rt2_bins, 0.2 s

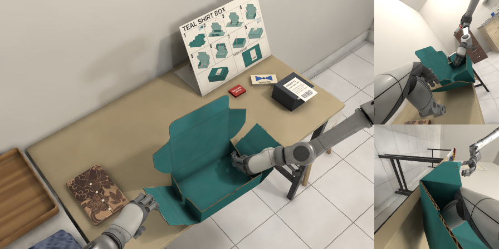R 625 -109 32, 85 0 -53, 2 100 3, 0, tips 17 43 133, 23 56 134, 4 55 135, -11 55 131. L 607 287 117, 20 -48 -86, -32 79 -52, 55, tips 13 -15 134, 25 -86 135, 6 -87 135, -11 -87 131. Base. Camera 151 529 1148, 49 -41 -77, -64 -77 1

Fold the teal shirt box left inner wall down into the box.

0 128 128 128 128 128 128 255 128 128 128 128 128 128 128 128 128 128 128 128 129 136 97 134 130 132 119 128 128 128 128 128 128 128 128 128 128 128 128 128 128 128
